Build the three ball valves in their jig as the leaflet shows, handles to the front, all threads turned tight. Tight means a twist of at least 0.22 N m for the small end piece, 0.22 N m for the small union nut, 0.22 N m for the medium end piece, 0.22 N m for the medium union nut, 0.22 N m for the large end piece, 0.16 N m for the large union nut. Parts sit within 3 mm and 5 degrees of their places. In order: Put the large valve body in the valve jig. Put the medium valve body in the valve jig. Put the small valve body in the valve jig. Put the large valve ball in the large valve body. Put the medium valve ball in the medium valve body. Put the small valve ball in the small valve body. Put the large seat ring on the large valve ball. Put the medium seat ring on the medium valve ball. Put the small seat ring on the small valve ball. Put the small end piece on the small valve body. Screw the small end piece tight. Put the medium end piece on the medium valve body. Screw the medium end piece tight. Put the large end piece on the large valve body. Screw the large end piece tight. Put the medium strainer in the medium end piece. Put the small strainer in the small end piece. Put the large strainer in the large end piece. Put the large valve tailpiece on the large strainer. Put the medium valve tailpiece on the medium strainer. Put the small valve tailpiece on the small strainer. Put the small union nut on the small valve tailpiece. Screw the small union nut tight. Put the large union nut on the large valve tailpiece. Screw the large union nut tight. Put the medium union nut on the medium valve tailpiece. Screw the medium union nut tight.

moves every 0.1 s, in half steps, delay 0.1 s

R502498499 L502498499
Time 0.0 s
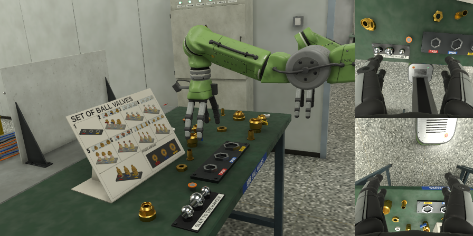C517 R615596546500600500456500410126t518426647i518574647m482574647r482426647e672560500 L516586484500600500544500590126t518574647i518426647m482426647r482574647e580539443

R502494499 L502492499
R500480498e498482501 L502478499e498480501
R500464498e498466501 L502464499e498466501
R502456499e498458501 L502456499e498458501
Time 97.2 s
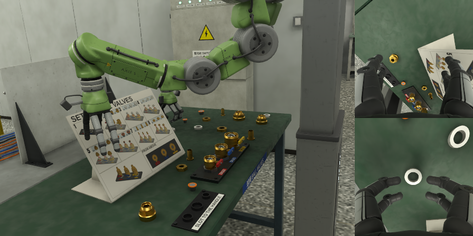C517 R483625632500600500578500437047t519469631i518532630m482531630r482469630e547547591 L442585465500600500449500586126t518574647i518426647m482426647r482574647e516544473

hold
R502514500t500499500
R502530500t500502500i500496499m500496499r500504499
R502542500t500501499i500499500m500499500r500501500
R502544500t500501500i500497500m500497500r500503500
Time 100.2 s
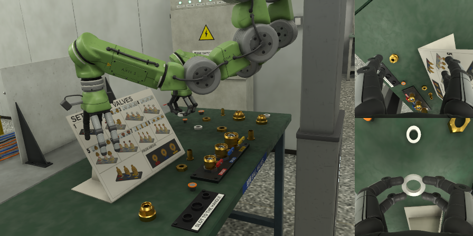C517 R503612610499600501578501438034t519474630i518524631m482523630r482477631e571555573 L442585464500600500449500586126t518574647i518426647m482426647r482574647e516544473

R588490403
R589496401
R589502401
R589510401
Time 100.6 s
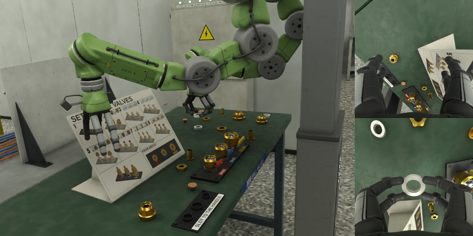C517 R520609589499600501578501438034t519474630i518524631m482523630r482477631e593556562 L442585464500600500449500586126t518574647i518426647m482426647r482574647e516544473

R588518403
R586526406
R579532415
R562534433
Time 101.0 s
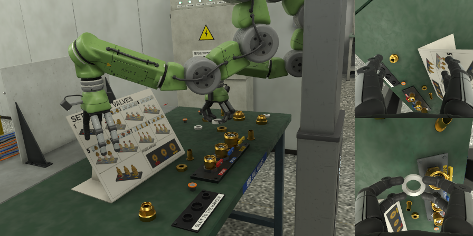C517 R538612568499600501578501438034t519474630i518524631m482523630r482477631e615555561 L442585464500600500449500586126t518574647i518426647m482426647r482574647e516544473

R544530455
R524518477
R510508492
hold
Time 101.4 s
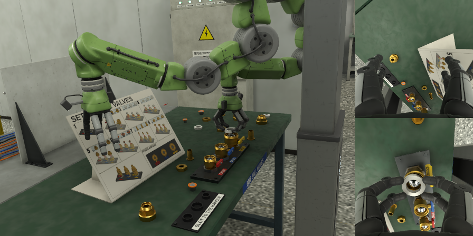C517 R547617558500600500578500438034t519474630i518524631m482523630r482477631e624554567 L442584465500600500449500586126t518574647i518426647m482426647r482574647e516544473

R500500498
hold
hold
R500504498
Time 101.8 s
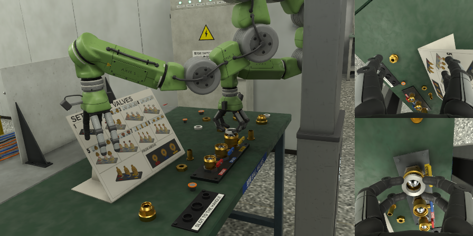C517 R547618558500600500578500438034t519474630i518524631m482523630r482477631e624554567 L442585464500600500449500586126t518574647i518426647m482426647r482574647e516544473

R499508496
R499510496
R500512498
R502514500
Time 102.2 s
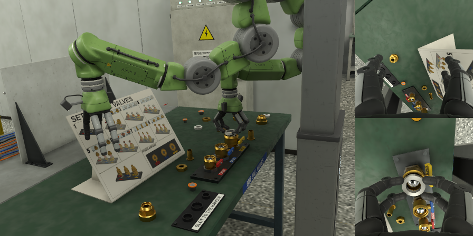C517 R547619557500600500578500438034t519474630i518524631m482523630r482477631e623554567 L442585465500600500449500586126t518574647i518426647m482426647r482574647e516544473

R502512500
R502508500
hold
hold
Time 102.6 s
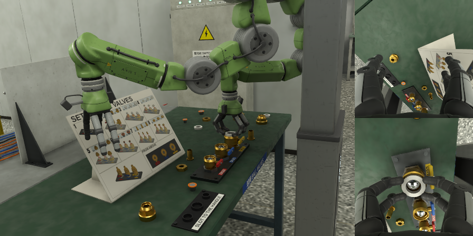C517 R547621557500600500578500438034t519474631i518524631m482523630r482477631e623555567 L442584465500600500449500586126t518574647i518426647m482426647r482574647e516544473

Rt500503498m500496499
hold
hold
R504502501
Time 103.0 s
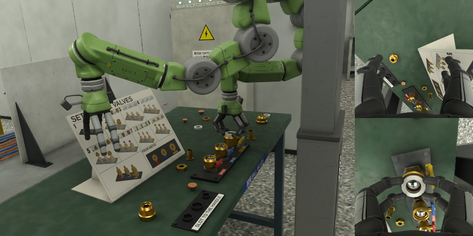C517 R547621557500600500578500438034t519474630i518524631m482523630r482477631e623555567 L442585464500600500449500586126t518574647i518426647m482426647r482574647e516544473

R503502503
hold
hold
R504502501
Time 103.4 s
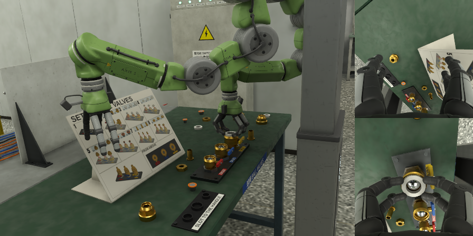C517 R547621557500600500578500438034t519474630i518524631m482523630r482477631e623555567 L442585464500600500449500586126t518574647i518426647m482426647r482574647e516544473

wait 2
Rt500501500i500496499m500498500r500504499
Rt500499500i500499500m500499500r500501500
Ri500501500m500501500r500499500
Rt500498500i500502500m500502500r500498500
Rt500497500i500503500m500503500r500497500
R504500501502502500500t500497500i500504500m500504500r500496500
Ri500505501m500505500r500495501
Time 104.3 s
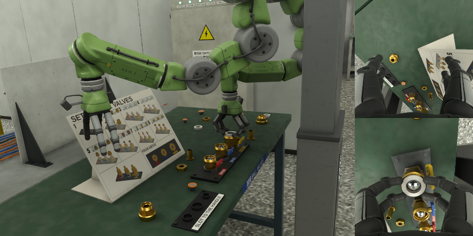C517 R547621557500600500578500438037t519472630i518525630m482524630r482476630e624555567 L442585464500600500449500586126t518574647i518426647m482426647r482574647e516544473

R502500500500500500500i500505500
Rm500504500
Ri500501500m500502500
Ri500499500m500500501
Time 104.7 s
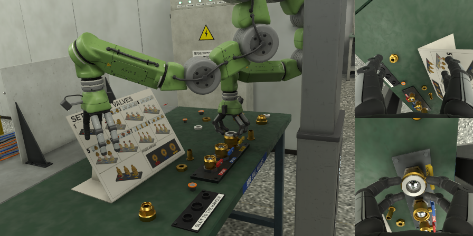C517 R547621558500600500578500437044t519470630i518531630m482529630r482473630e624555567 L442585465500600500449500586126t518574647i518426647m482426647r482574647e516544473

Rm500499500
hold
hold
Rm500499500
hold
Rr500498501
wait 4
R502498500r500498501
R502496500
R502486500
R497474503m500501500
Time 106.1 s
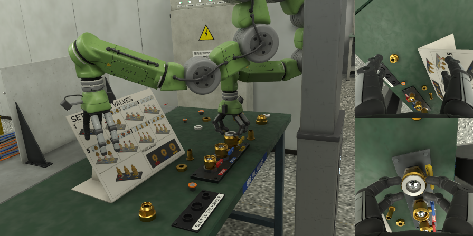C517 R547621558500600500578500437043t519470630i518530630m482528630r482471631e624554567 L442585465500600500449500586126t518574647i518426647m482426647r482574647e516544473

R479466519r500500499
R461468542
R443476572m500501500
R432486598t500501501
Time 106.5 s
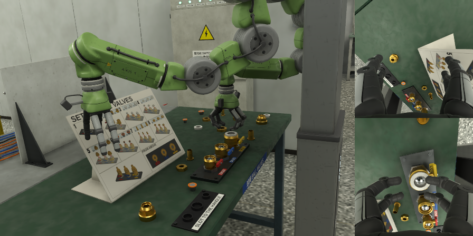C517 R543615562500600500578500437043t519470630i518530630m482528630r482471631e620554564 L442584465500600500449500586126t518574647i518426647m482426647r482574647e516544473

R432496615
R436504622502502500500
R444510626
R447514627
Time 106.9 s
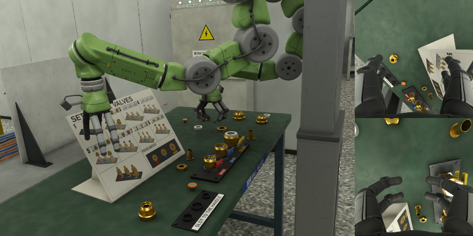C517 R529614585500600499578500437042t519471631i518530630m482529630r482471630e601557559 L442585464500600500449500586126t518574647i518426647m482426647r482574647e516544473

R455520629502500500500
R461524628
R473530625
R482534619
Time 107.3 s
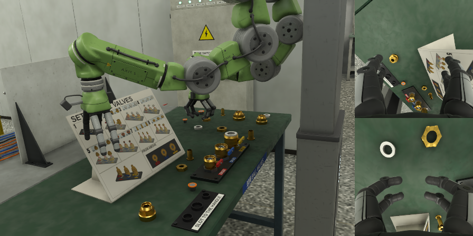C517 R519618612500600499577499436042t519471631i518530630m482529630r482471630e583558569 L442585465500600500449500586126t518574647i518426647m482426647r482574647e516544473

R498532597
R508524568
R508514533
hold
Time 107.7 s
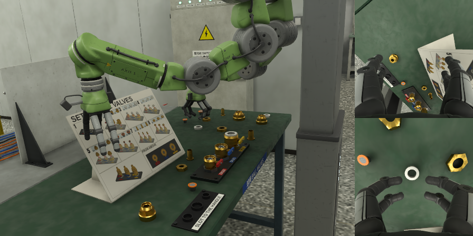C517 R518625633500600499577499436042t519471631i518530630m482529630r482471630e574558580 L442585465500600500449500586126t518574647i518426647m482426647r482574647e516544473

R502500499502502500500
hold
R500500498
R500502498t500503500i500497500m500497500r500503500
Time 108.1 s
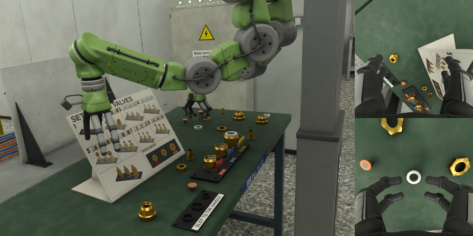C517 R518625634500600500577500436042t519471631i518530630m482529630r482471630e573558580 L442584464500600500449500586126t518574647i518426647m482426647r482574647e516544473

R502516500500498500500t500501500i500498500m500498500r500502500
R502530500t500503498i500495498m500495498r500505498
R502542499500498500500t500500499i500500501m500500501r500501500
R500546498t500501499i500497499m500497499r500503499
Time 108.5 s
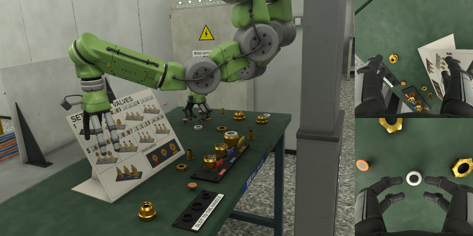C517 R518629634500600500577500437038t519473631i518527630m482527630r482473630e573558580 L442585465500600500449500586126t518574647i518426647m482426647r482574647e516544473

R500540498t500500501i500499501m500500501r500500501
R502528499i500497499m500497499r500502500
R502514499t500503500i500495499m500494499r500505499
Rt500501500i500500501m500500501r500500501
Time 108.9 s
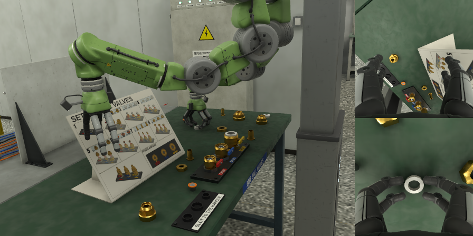C517 R518637634501600500578500437035t519474630i518525630m482525630r482475630e572560581 L442585465500600500449500586126t518574647i518426647m482426647r482574647e516544473

R502498500m500502501r500499501
hold
hold
Ri500501500
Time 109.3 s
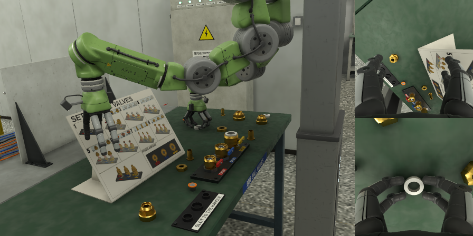C517 R518638634500600500578500437034t519475630i518525631m482525631r482475631e572560581 L442585465500600500449500586126t518574647i518426647m482426647r482574647e516544473

Rt500506500i500495500m500494500r500505500
Rt500510500m500490500
Rt500505500i500495500m500495500r500505500
Rt500502500i500495500m500495500r500505500
Rt500496500i500495500m500500499r500505500
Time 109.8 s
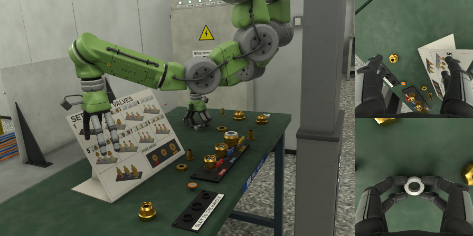C517 R518637634500600500578500437023t519481631i518521631m482520631r482479631e572560581 L442585465500600500449500586126t518574647i518426647m482426647r482574647e516544473

Ri500499499m500499499r500501499
Rt500500499i500496498m500496498r500504498
R502498500t500503498i500494496m500493497r500506496
R502490500t500504498
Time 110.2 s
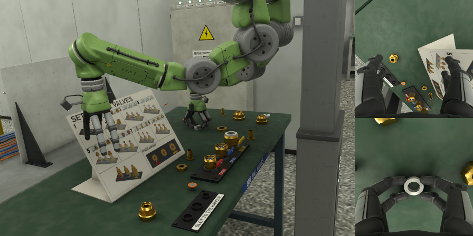C517 R518638634500600500578500437025t519478631i518519631m482519630r482481631e572560581 L442585465500600500449500586126t518574647i518426647m482426647r482574647e516544473

R502482500
R500470498t500501499i500496498m500497499r500504498
R502458499
R502452499
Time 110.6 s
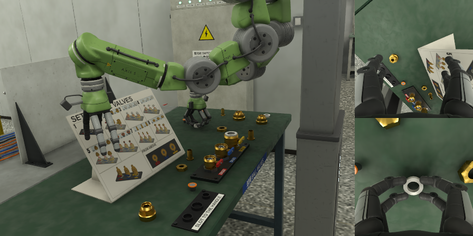C517 R518634634500600500578500437023t519479630i518519630m482517630r482481631e573559581 L442585465500600500449500586126t518574647i518426647m482426647r482574647e516544473

R502456500r500505498
R502470500t500502499m500496498
R500484500m500497499
hold
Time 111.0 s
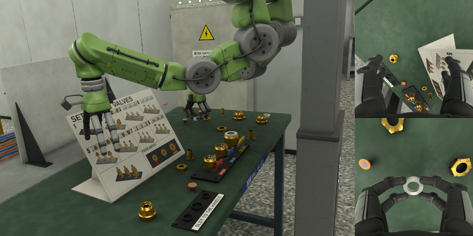C517 R518625634500600500578500437023t519479630i518519630m482517630r482481631e573558580 L442585465500600500449500586126t518574647i518426647m482426647r482574647e516544473

hold
R502500500
B496501500
Rt500501500 B485504500
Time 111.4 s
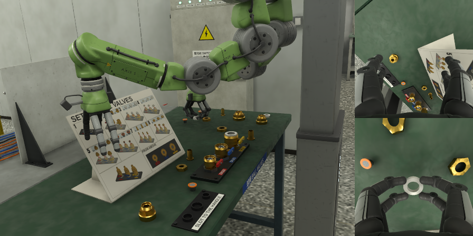C517 R518625634500600500578500437023t519479630i518519630m482517630r482481631e573558580 L442585465500600500449500586126t518574647i518426647m482426647r482574647e516544473

B470509500
B457513500
R513490489501500502500 B449515499
B447516499
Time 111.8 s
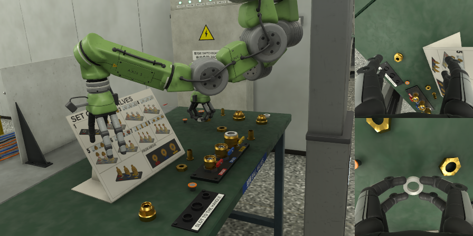C517 R525626627501600500578499437023t519479630i518518630m482517630r482480631e582558572 L449585458500600499449501586126t518574647i518426647m482426647r482574647e525544465

B451515500
Rm500497498 B462511500
B478507500
hold
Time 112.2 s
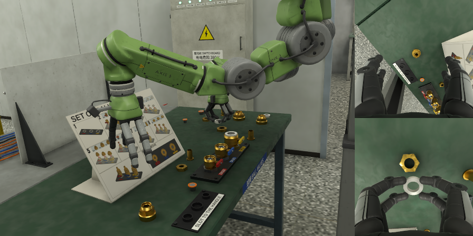C517 R543624609499600501578501437023t519479630i518518630m482517630r482480631e597558557 L467584440499600501449499586126t518574647i518426647m482426647r482574647e539544450

Ri500497499
hold
Rm500497499
R508494494
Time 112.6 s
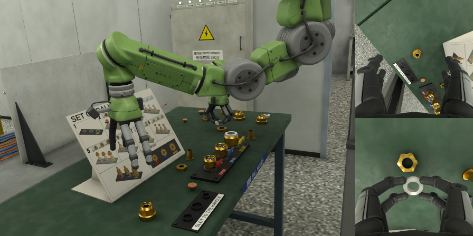C517 R541626610500600500578500437023t519479630i518518630m482517630r482480631e597558556 L465585441500600500449500586126t518574647i518426647m482426647r482574647e540544449

hold
hold
hold
hold
